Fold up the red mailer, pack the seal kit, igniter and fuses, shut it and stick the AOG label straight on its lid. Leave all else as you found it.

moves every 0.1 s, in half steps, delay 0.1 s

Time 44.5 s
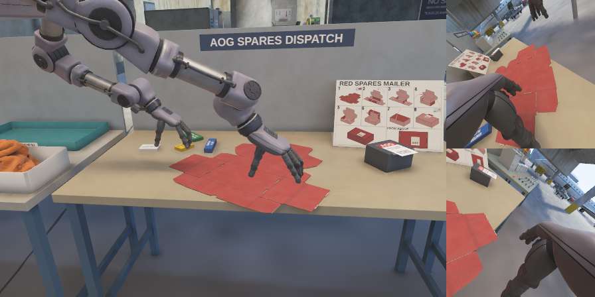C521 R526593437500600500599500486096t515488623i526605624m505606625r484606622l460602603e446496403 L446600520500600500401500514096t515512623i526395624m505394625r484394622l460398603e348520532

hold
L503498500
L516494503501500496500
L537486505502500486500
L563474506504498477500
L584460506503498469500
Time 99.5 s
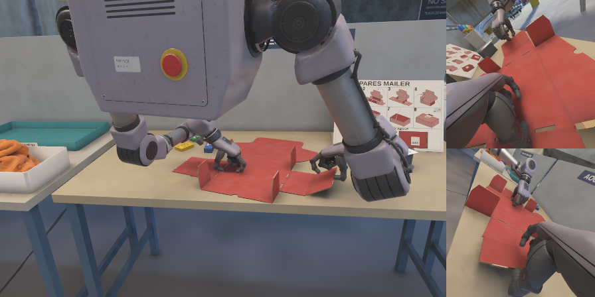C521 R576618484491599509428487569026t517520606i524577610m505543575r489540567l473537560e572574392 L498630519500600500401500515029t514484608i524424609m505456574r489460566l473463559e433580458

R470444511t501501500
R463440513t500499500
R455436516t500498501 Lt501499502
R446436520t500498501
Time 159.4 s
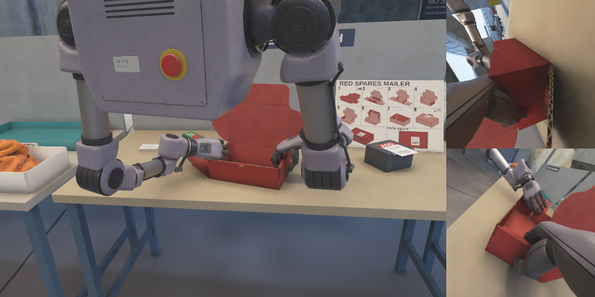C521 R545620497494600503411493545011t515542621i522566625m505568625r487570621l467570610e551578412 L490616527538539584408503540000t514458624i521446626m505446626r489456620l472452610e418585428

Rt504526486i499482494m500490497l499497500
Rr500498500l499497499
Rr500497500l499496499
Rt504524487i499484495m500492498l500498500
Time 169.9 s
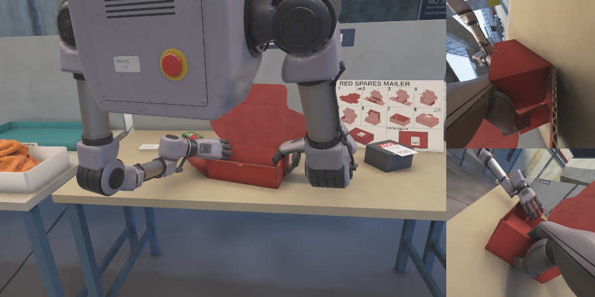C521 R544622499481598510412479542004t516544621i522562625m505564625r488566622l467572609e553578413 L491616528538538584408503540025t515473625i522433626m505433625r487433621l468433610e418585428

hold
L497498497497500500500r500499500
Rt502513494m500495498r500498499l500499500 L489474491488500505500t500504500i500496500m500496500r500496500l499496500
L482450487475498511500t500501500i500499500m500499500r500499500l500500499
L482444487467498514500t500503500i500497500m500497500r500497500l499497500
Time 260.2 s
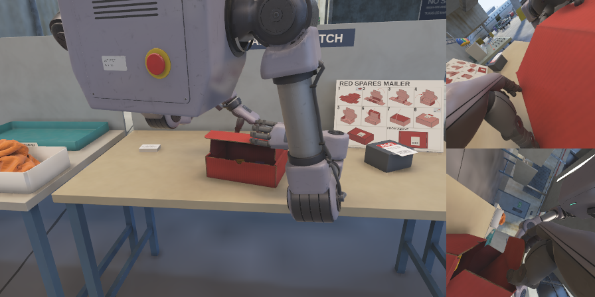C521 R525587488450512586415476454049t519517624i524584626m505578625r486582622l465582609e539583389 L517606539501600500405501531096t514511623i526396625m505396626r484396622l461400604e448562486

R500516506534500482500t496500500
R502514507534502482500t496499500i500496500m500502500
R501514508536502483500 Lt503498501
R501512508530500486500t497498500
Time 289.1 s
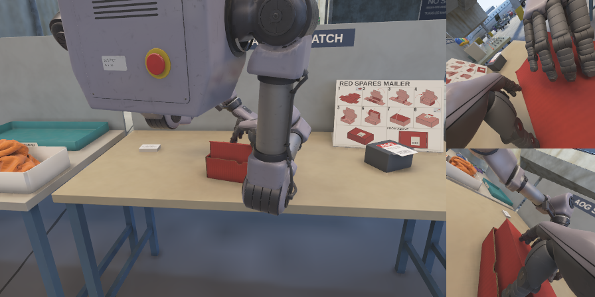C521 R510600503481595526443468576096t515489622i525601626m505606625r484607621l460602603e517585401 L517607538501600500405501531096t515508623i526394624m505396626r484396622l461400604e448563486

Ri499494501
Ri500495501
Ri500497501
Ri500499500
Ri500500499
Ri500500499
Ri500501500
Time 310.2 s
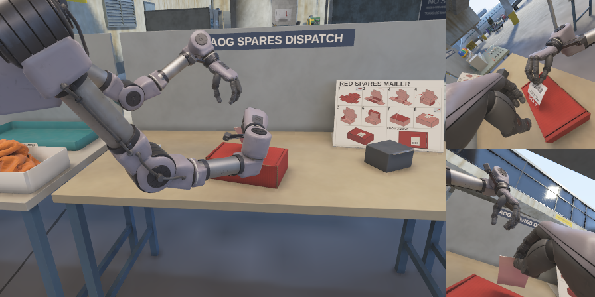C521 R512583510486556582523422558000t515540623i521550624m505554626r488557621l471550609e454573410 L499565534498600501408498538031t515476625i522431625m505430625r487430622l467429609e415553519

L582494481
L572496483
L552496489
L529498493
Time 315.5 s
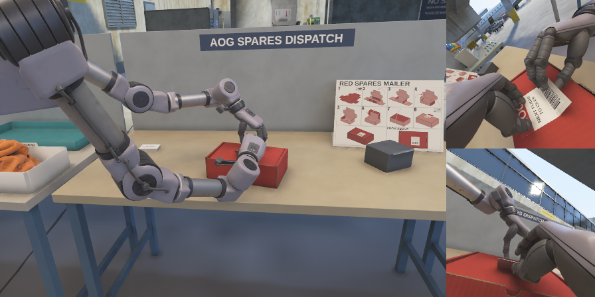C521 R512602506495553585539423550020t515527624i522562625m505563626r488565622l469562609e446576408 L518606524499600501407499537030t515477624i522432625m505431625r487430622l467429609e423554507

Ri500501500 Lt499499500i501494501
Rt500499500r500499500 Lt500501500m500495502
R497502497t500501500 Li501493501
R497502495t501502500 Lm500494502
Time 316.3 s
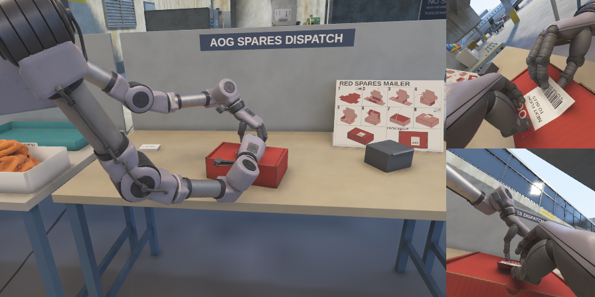C521 R511602505495552585539423550023t513525625i522563625m505563626r488564622l468565609e445577407 L518606524499600501407499538031t516475624i523429625m505430625r487430622l467429609e423554507

R484500457t503504499 Li500497501m500495502
R480500452t504504500 L492518501t498501500i500499501m500496502
R478498445500498500500 Li500500501
R479500448498496496500t500501500 Lt498501500i500501500
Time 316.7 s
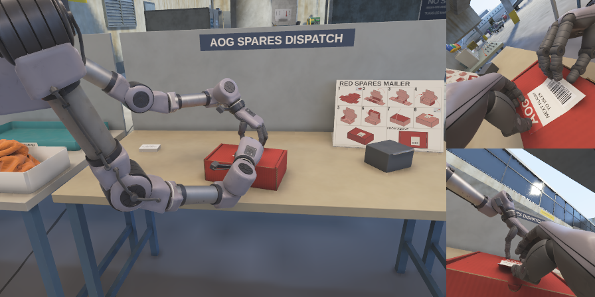C521 R508602497495552585539423550020t515529624i522563625m505563626r488564622l468565609e440580401 L518606524500600500407499538035t516477625i523426626m505428626r487430622l467429609e423554507

R482504459491490489500 Li500502500m500498502
R486508470484484481500 Li500503500
R493512478480480478500t499500500 Li500504500m500498501
R493518481480480478500 Lm500498501
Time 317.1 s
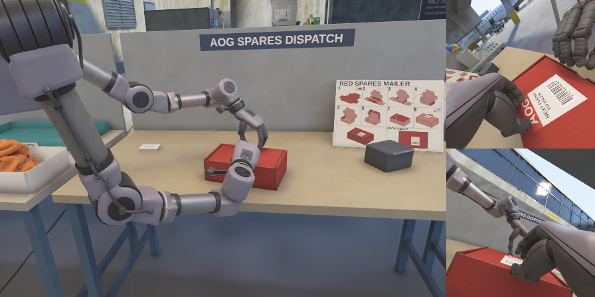C521 R505604488494560580527424559019t516530624i522563625m505563626r488564622l468565609e439582392 L519606524500600500407500538035t515477625i523426626m505429626r487430622l467429609e423554507

R495524485481480479500 Li500505499
R493530489480480478500 Lt499499499m500498501
R495532493481480479500 Li499506499
R495530496484482481500 Lm500499501
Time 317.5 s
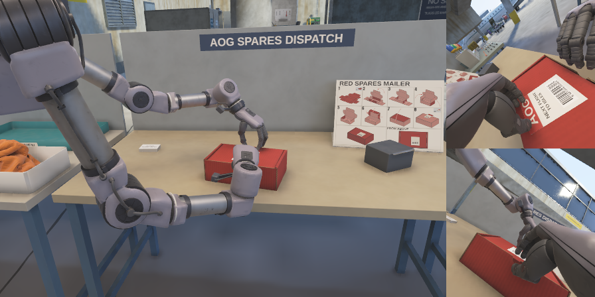C521 R504608485494570571508429570019t515530624i522563625m505563626r488564622l468565609e443582391 L519606524500600501407500537033t515477625i523429626m505429626r487430622l467429609e423554507

R497524497489488488500 Lt499499500
R496522499492494494500 Lt500499501
R494520500
Rr500495500 L490518499499500504500t501500501
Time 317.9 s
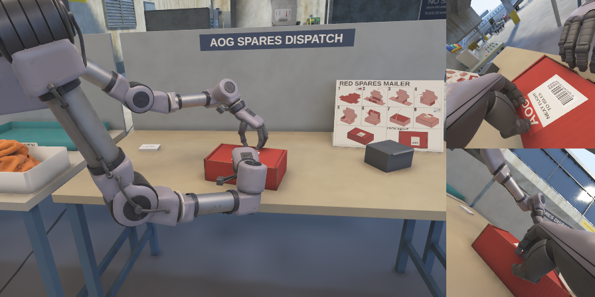C521 R504611484497575566493434575019t515530624i522563625m505563626r487568622l468565609e446581391 L519606524500600501407500537031t514476624i522431625m505429625r487430622l467429609e423554507

R493518502r501494500 Lt501500500i500499500m500499501
Rr501493500 L488518498i500498500
Rr501492500 Lm500499501
Lm500500501
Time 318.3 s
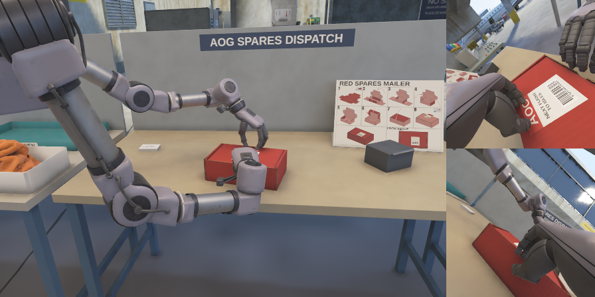C521 R504611484497575566493434575019t515530624i522563625m505563626r487568622l468565609e446581391 L519606524500600501407499538031t514476624i522431625m505429625r487430622l467429609e423554507

R493518502r501491499 Li500499500
R493508499r501491499 L491516498500498503500t502501500
R493500496r501490499 L491514498499496504500
R490502487496498505500r501490498
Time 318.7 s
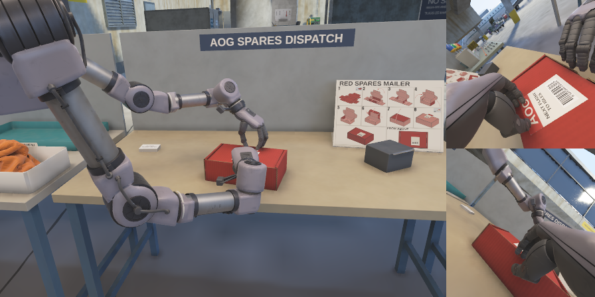C521 R504611484497576565493435575019t515530624i522563625m505563626r488566623l468565609e446581390 L519606524500600501407499537031t515476624i522431625m505430625r487430622l467429609e423554507

R491508479
R496516483497498503500r500502500 Lt499500500
R500528494r499506501 L491514498500500503500
R500524506 Lm500501500
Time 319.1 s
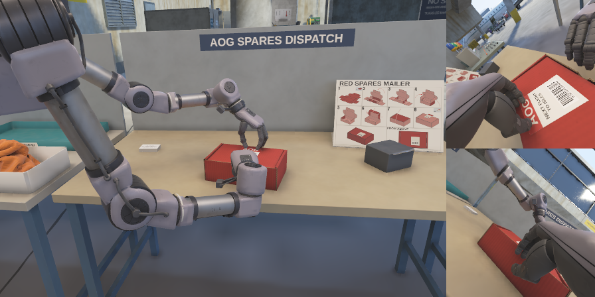C521 R503613481495577564493436577019t515530624i522563625m505563626r488559621l468565609e446582388 L519606524499600501407499536032t516477624i523430625m505429625r487430622l467429609e423554507

R501512511
R501504508 L488514492t499500500
L486514483
L482514472
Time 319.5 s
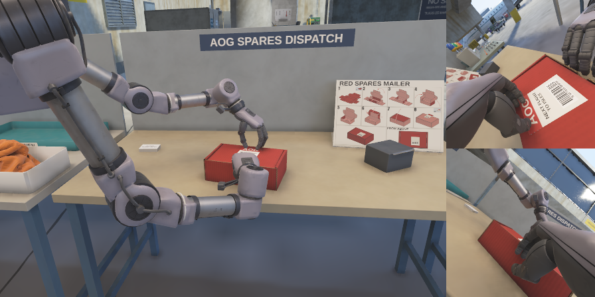C521 R504615483495577564493436577019t515530624i522563625m505563626r488563622l468565609e448581390 L518606524500600501407499536031t515476624i523430625m505429625r487430622l467429609e423554507

R497502497r500501500 L478514461m500502501
R498504499500500500500r500503501 L477516449
Rr499506502 L477516441
Rm500503500r499509503l499504501 L475516431i500499501
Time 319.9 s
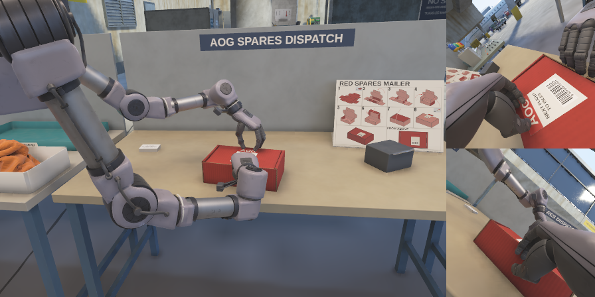C521 R503615481496576565493435575016t515530624i522563625m505559624r488555619l469560608e446582389 L516606520501600504406499533030t515476624i522431625m505431626r487430622l467429609e419561502

Rr499513504l499506501 L474518423
Rm500509503l498508501 L473518414m500499500
Rm500510504r499516504l499506501 L474518425m500497500
Rr499513503l500501500 L477516459m500496500
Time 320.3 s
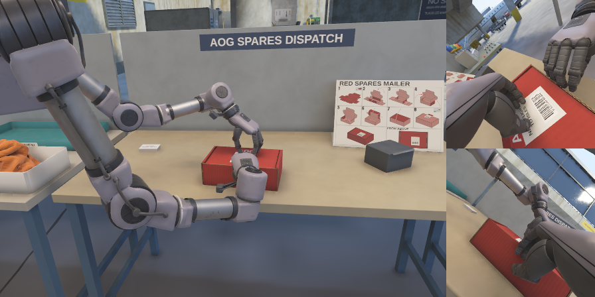C521 R504615480496576565493435575019t515530624i522563625m505565625r488561621l468566609e446581389 L512606507500600501406499535029t514476624i522432625m505433625r487430622l467429609e415567494

Rl500499500 L479516469t502500500i500497500m500496500
Rr499511502 L482516472
Rm500499500 L485514477i500496501
R498502509m500497499l500499500 Lt502500501m500498501
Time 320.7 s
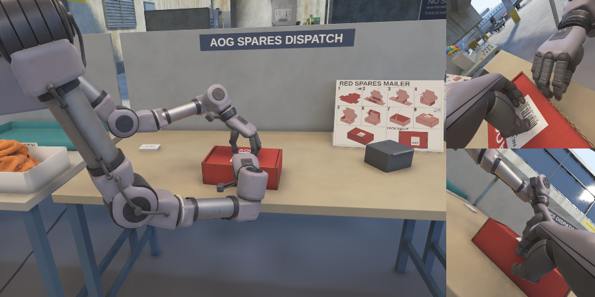C521 R504615481496576565493435576021t515530624i522563625m505567626r488565622l468565609e447581390 L510607502499600501407499536031t514476624i522431625m505430625r487430622l467429609e413569490

Rr499508502 Lt502500501
Rm500497499 L493514499i500497501m500499501
hold
Rr499506502
R494500500 L493508499t502501500i500497500m500498501r500499500l500499500
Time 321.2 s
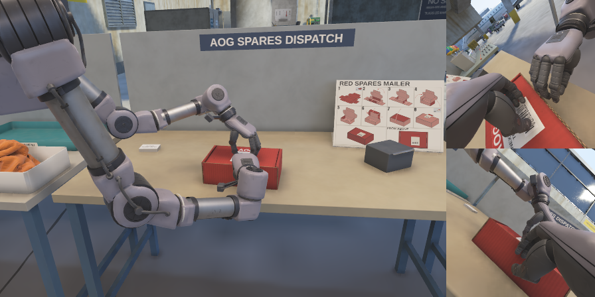C521 R504615482495576564493435576019t515530624i522563625m505563625r488566622l468565609e447581390 L510606501499600501407499536032t515476625i523430626m505429625r487430622l467429609e413569489

R483488470 L495474503t502505500i501493500m500494501r500495500l499496500
R472470437t500498500i500503500m500503500r499507500l499502500 L498434512t501510500i501488500m500490501r499492500l498492500
R473444430t500494500i501506500m500506500l499506500 L509408526t499511500m500490500r499490500l498492500
R480416446t500491500i501509500m500509500r500503498l498509500 L518404541t498511499i501492499m500491499r499489500l498490500
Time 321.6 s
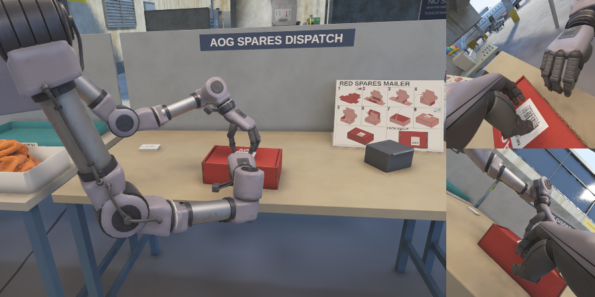C521 R500611473495577564493436576021t515529624i522565625m505565625r487572623l468566609e444583384 L509598503498600501407498536047t517483625i523421626m505422626r487424622l466423609e414569490

R489400472t500489500i501511500m500510500r500504499l498510500 L520410551t499510499i501492499m500491499r499489500l498492501
R492402485t500489500i501511500m500511500r499507499l498510500 L520412551t499509500i501492500m500492500r499490500l499493500
R496436492t500489500i501511500m500511500r499509500l498510500 L520420551m500494500
R500478497t500490500i501509500m500510500r499509500 L518436544l499496499
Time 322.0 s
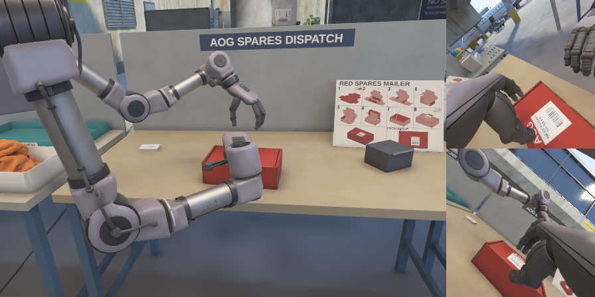C521 R498592467495577564493436577046t515516624i523578625m505577625r486578622l465578609e442583374 L513579513498600501407498536069t515495624i524410625m505411626r485411622l464413610e421560500

L511456536t500501500
Rl499503500 L507476519
R498502499i500501500
L502498501
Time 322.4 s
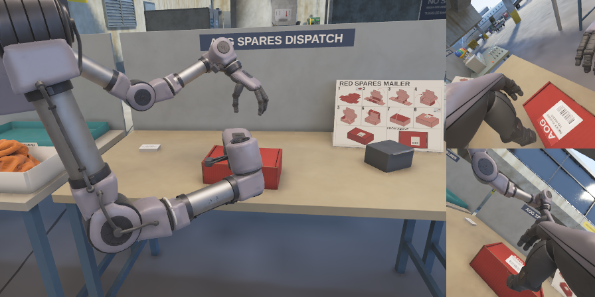C521 R498591467495577564493436576062t515508624i524585625m505585625r486585622l464585609e443583374 L516571519498600501407498536073t515497625i525409626m505409625r485409622l463409608e425552507

hold
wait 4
R503500500
hold
hold
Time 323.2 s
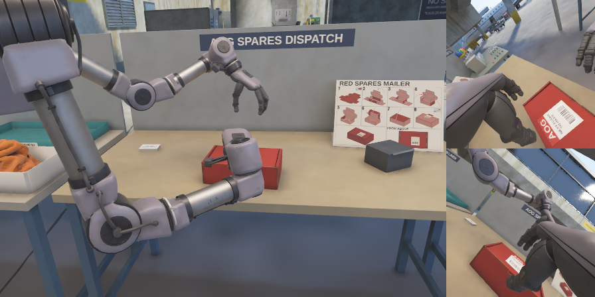C521 R498591467495577564493436576062t515508624i524585625m505585625r486585622l464586609e443583374 L516571519498600501407498536073t515497625i524409626m505409625r485409622l463409608e425552507

hold
hold
hold
hold
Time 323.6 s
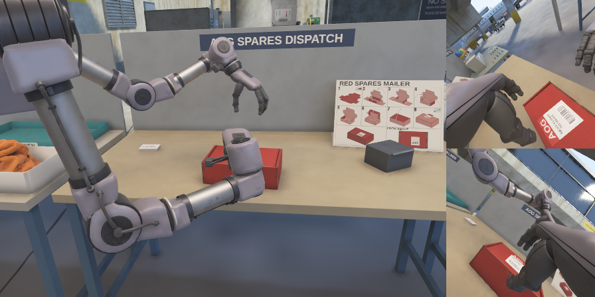C521 R498591467495577564493436576062t515508624i524585625m505585625r486585622l464586609e443583374 L516571519498600501407498536073t515497625i524409626m505409625r485409622l463409608e425552507

hold
hold
hold
hold
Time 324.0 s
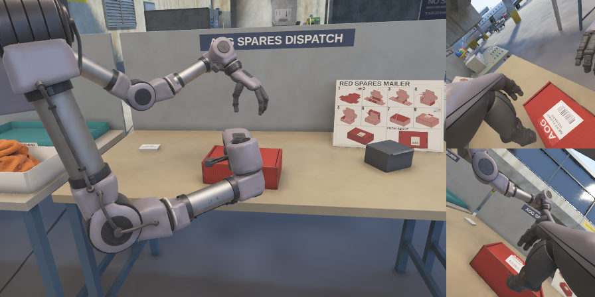C521 R498591467495577564493436576062t515508624i524585625m505585625r486585622l464586609e443583374 L516571519498600501407498536073t515497625i525409626m505409625r485409622l463409608e425552507

done
